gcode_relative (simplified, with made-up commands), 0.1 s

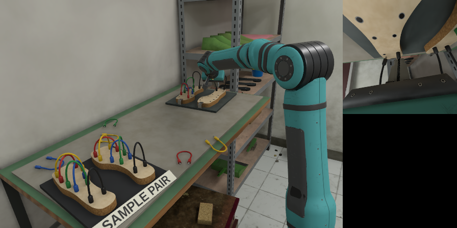R 647 -537 75, 16 -69 -71, 97 23 -1, 4. Camera 47 670 490, 56 -73 -39, -81 -58 -6

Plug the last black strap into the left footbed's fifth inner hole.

G91 G1 X-0.3 Y-0.3 Z-0.5 A-0.2 B0.1 C0.0 S21.5
